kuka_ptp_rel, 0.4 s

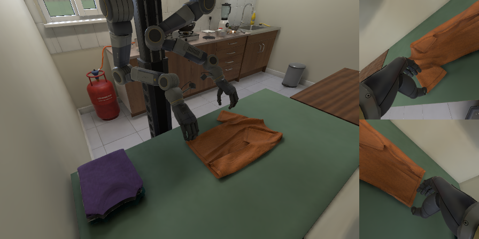R joints -7 -11 -14 104 -19 -55 26, 412 -108 866, 7 0 -100, 100 -1 7, 47, tips 15 16 125, 21 77 126, 4 77 125, -12 78 122, -28 80 109. L joints -93 60 146 114 10 -37 -67, 344 186 867, 7 2 -100, -97 -25 -7, 46, tips 14 -16 125, 21 -78 125, 4 -77 126, -13 -78 122, -28 -80 110. Torso joints 701. Base. Camera 838 -433 1354, -66 43 -61, 56 83 -2

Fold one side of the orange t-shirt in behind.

R: PTP_REL {A1 -0.22, A2 0.15, A3 -0.84, A4 -5.66, A5 -2.40, A6 4.80, A7 3.71}
R: GRIP(47.1)
L: PTP_REL {A1 -10.41, A2 -5.88, A3 0.45, A4 -6.37, A5 -11.19, A6 10.51, A7 25.89}
